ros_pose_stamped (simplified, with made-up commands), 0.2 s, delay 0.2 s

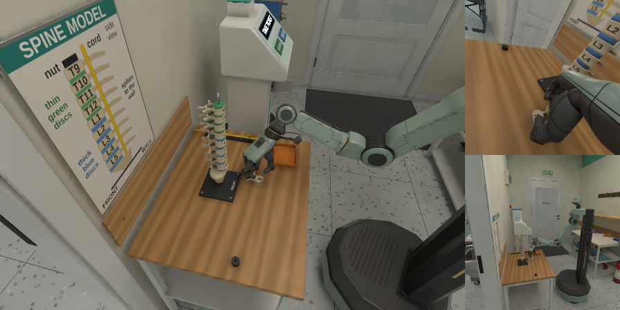R 631 300 50, -14 10 -99, 49 87 2, 28, tips 22 24 129, 22 88 131, 8 53 90, -13 48 80. Base. Camera 312 887 825, 43 -56 -71, -80 -60 -1
pose: {position: {x: 0.6309, y: 0.3003, z: 0.0500}, orientation: {x: -0.250, y: -0.965, z: -0.030, w: 0.079}}
gripper: {position: 0.0275}
thumb: {thumb_x: 0.0222, thumb_y: 0.0238, thumb_z: 0.1289}
index: {index_x: 0.0219, index_y: 0.0881, index_z: 0.1309}
middle: {middle_x: 0.0080, middle_y: 0.0527, middle_z: 0.0896}
ring: {ring_x: -0.0130, ring_y: 0.0484, ring_z: 0.0797}
base: {forward: 0.0000, left: 0.0000, turn_left: 0.000}

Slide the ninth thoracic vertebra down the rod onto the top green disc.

pose: {position: {x: 0.6318, y: 0.3044, z: 0.0496}, orientation: {x: -0.390, y: -0.915, z: -0.047, w: 0.088}}
gripper: {position: 0.0279}
thumb: {thumb_x: 0.0223, thumb_y: 0.0237, thumb_z: 0.1289}
index: {index_x: 0.0217, index_y: 0.0881, index_z: 0.1308}
middle: {middle_x: 0.0080, middle_y: 0.0528, middle_z: 0.0892}
ring: {ring_x: -0.0130, ring_y: 0.0483, ring_z: 0.0791}
